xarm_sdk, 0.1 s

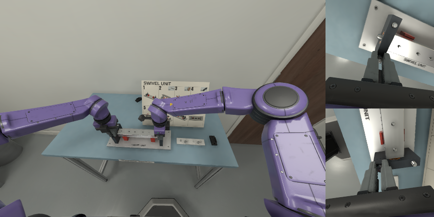R 437 17 961, 0 -1 -100, 100 -2 0, 12. L 451 279 962, 0 0 -100, 14 -99 0, 12. Base. Camera 131 0 1481, 71 1 -71, 1 -100 0
right.set_servo_cartesian([437.4, 16.7, 961.3, -179.8, 0.3, 89.0])
right.set_gripper_position(108)
left.set_servo_cartesian([450.7, 278.5, 962.2, 179.8, -0.2, 8.1])
left.set_gripper_position(108)
base.move(0.0, 0.0, 0.0)

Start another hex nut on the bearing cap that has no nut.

right.set_servo_cartesian([440.5, 16.8, 960.6, -180.2, 0.2, 52.5])
right.set_gripper_position(0)
left.set_servo_cartesian([450.8, 278.9, 961.2, 180.1, -0.1, -27.2])
left.set_gripper_position(0)
